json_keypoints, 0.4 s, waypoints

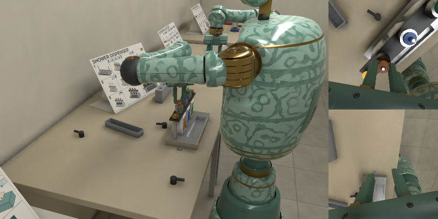R 355 -335 270, 1 0 -100, -86 -51 -1, 37. L 343 38 185, 0 -1 -100, -72 -69 1, 23. Base. Camera -217 1070 730, 47 -76 -45, -85 -52 0
{"right": {"points": [353.5, -335.3, 390.0, 379.7, -320.8, 270.3, 330.5, -349.6, 269.6]}, "left": {"points": [343.8, 39.4, 305.1, 327.9, 23.6, 185.3, 359.0, 53.2, 185.0]}, "base": [0.0, 0.0, 0.000]}

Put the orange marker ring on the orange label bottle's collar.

{"right": {"points": [353.5, -335.2, 390.0, 379.7, -320.7, 270.3, 330.5, -349.6, 269.6]}, "left": {"points": [343.7, 38.9, 295.0, 336.2, 30.9, 175.1, 350.8, 44.8, 174.9]}, "base": [0.0, -0.1, 0.000]}
